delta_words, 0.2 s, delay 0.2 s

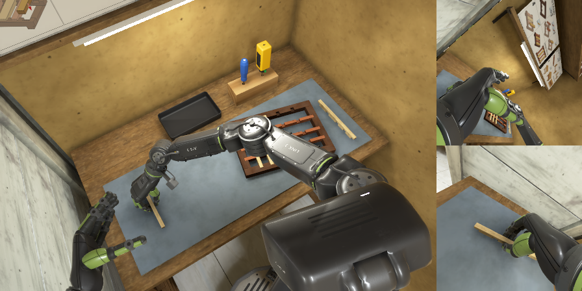R -288 1051 395, 8 99 -15, -86 -1 -50, 9, tips 15 33 125, 24 57 126, 6 57 126, -10 40 66, -21 39 60. L -215 599 200, 75 -9 66, 65 -10 -75, 96, tips 15 12 123, 21 -106 124, 4 -106 125, -13 -107 122, -28 -104 102. Base. Camera 1078, -5 86 51, 100 6 0

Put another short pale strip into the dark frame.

R up 3 close 9t502519494i498491497m500493497r500500495l501501496 L right 0 tipaway 0 B500500500
